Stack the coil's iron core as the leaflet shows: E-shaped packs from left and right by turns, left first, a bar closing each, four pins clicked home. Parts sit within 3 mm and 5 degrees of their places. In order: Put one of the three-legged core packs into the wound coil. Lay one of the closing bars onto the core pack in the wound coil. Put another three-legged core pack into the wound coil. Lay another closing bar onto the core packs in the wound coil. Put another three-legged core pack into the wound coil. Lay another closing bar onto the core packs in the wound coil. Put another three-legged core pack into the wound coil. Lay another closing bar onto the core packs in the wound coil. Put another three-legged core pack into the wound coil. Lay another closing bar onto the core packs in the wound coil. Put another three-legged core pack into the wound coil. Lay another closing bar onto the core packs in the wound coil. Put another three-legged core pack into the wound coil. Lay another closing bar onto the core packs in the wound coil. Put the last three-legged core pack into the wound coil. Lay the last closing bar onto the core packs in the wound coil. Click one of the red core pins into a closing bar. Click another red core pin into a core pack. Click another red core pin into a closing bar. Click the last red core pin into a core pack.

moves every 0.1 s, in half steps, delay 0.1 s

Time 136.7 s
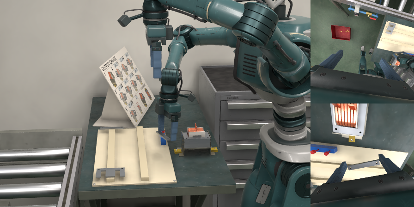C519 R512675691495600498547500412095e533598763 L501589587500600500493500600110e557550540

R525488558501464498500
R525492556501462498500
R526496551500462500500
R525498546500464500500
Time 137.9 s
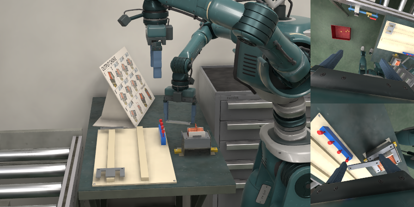C519 R524673716499600494597500477095e560593781 L501588587499600500493500600110e557550540

R518510512500464500500
R522514510500464500500
R529518508500464500500
R537522504500472500500
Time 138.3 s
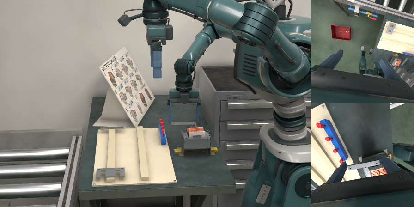C519 R529677718500600494600500505095e564594782 L501588587499600500493500600110e557550540

R542526503500484500500
R534524499500492500500
R525516494
hold
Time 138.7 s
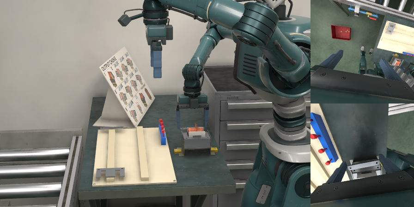C519 R537681718500600494599500514095e567595783 L501588587499600500493500600110e557550540

R504502498
hold
hold
R499500494e488498496
R500500490e482496493
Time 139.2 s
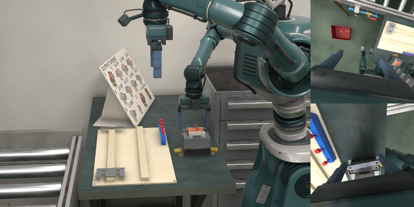C519 R537682718501600494599500513095e566595783 L501588587499600500493500600110e557550540

R498500490
R495500493
R496500492500502500500
R499500492500506500500
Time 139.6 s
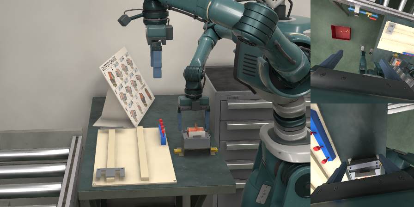C519 R537682716501600494599500513095e563595782 L501588587499600500493500600110e557550540

R500500490500508500500
R503500490500508500500
R502500491
R501502496500502500510
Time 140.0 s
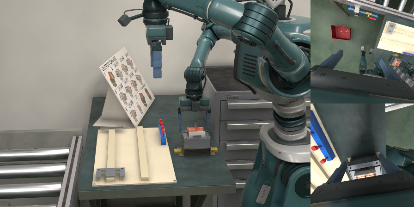C519 R537682714501600494600500508095e561595781 L501588587500600500493500600110e557550540

R500502500500500500506
R502500501500500500500
hold
hold
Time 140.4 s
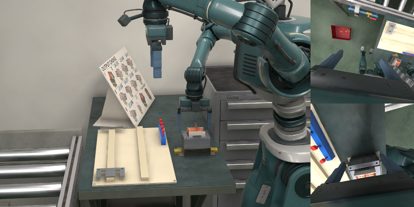C519 R538682714500600494600500507101e561596781 L501588587499600500493500600110e557550540

R499500504498500499500
R498502509497500500500
R499504507
R502506504
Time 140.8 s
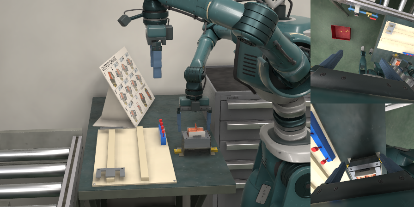C519 R537683715500600493600500507101e563595782 L501588587499600500493500600110e557550540

hold
hold
R500500500498500499490
hold
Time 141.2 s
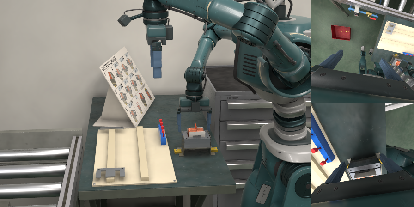C519 R537683715501600493600500507100e563595782 L501588587499600500493500600110e557550540

hold
hold
hold
R499500494
R500500490
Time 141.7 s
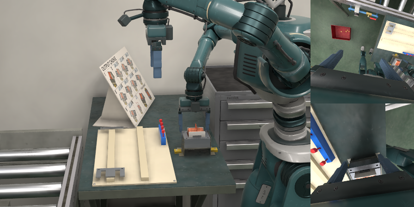C519 R537683715501600492600500507091e563595782 L501588587499600500493500600110e557550540

R502500491
R501500496
R500500497
hold
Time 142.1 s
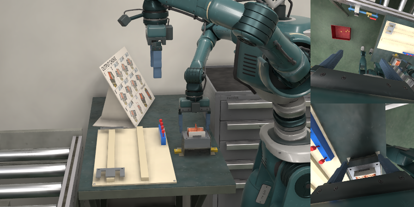C519 R537683714501600492600500507091e561596781 L501588587499600500493500600110e557550540

hold
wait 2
R492490504
R480480509500500500513
R459470506
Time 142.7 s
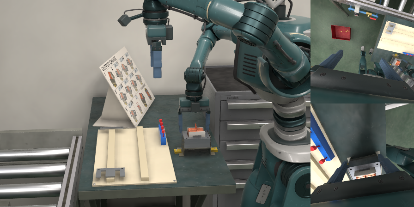C519 R536682714501600492600500507091e562595782 L501588587499600500493500600110e557550540

R439464492
R423466472
R414472454
R414484441e410496449
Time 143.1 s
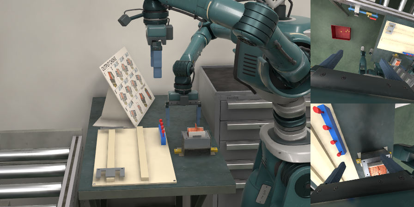C519 R522674710501600493600500507104e551594776 L501588587499600500493500600110e557550540

R416494432e408498436
R419502428e414500431
R424506426
R424508426
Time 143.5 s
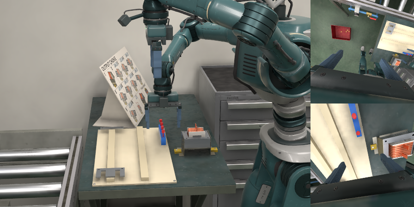C519 R503674695501600493600499507104e531594761 L501588587499600500493500600110e557550540

R425508424
R425508424
R425508424500498503500
R425512424
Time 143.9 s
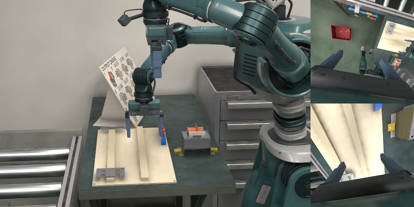C519 R486675678501600493600499507104e519597742 L501588587499600500493500600110e557550540

R426518426
R428524427
R433532431
R442536441
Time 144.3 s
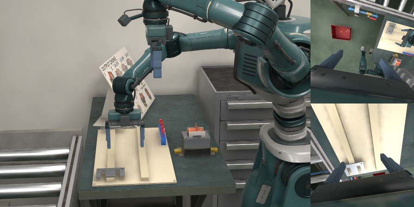C519 R470680661501600493600500508104e513603720 L501588587499600500493500600110e557550540

R455536454
R470530473
R485522490
R494514498
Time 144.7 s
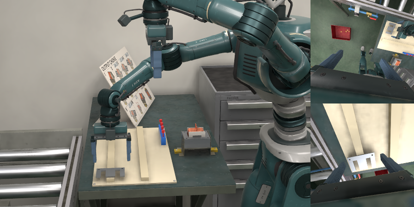C519 R462687652501600493600500508104e513608705 L501588587499600500493500600110e557550540

hold
hold
R499500502
hold
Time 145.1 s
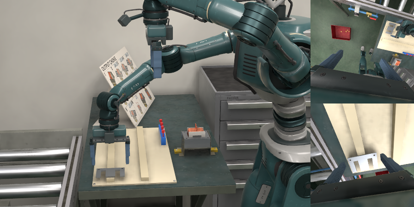C519 R462688652500600493600500508104e513609705 L501588587499600500493500600110e557550540

hold
hold
R500514500
R498526499500502500500
R500528500
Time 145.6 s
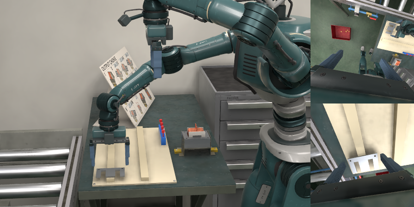C519 R461691652500600493600500508104e514610703 L501588587499600500493500600110e557550540

R500520500
R500514500
hold
hold
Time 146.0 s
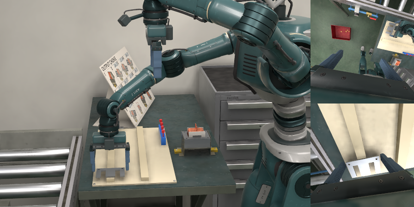C519 R461694652500600493600500507104e514612702 L501588587499600500493500600110e557550540

R499500502500500500460
R499500502500500500460
R500500500500500500460
R500500500500500500490
